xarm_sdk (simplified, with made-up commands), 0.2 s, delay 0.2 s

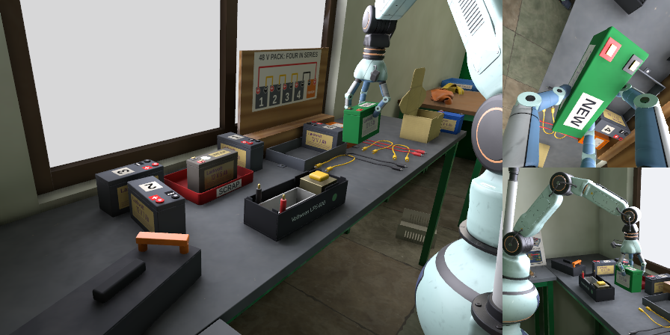R 438 -321 213, 2 -1 -100, 99 15 1, 65, tips 0 -33 147, 35 27 148, -35 27 148. Base. Camera -140 639 438, 69 -62 -37, -65 -76 4
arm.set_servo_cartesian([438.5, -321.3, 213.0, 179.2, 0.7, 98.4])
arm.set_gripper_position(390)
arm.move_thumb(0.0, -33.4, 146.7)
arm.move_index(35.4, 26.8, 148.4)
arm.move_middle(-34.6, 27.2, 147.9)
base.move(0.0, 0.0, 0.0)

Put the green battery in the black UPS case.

arm.set_servo_cartesian([427.3, -256.0, 219.8, 178.6, -0.1, 97.8])
arm.set_gripper_position(300)
arm.move_thumb(0.0, 2.0, 130.1)
arm.move_index(22.8, 1.6, 142.4)
arm.move_middle(-22.1, 0.3, 142.3)
base.move(0.1, 0.0, 0.0)
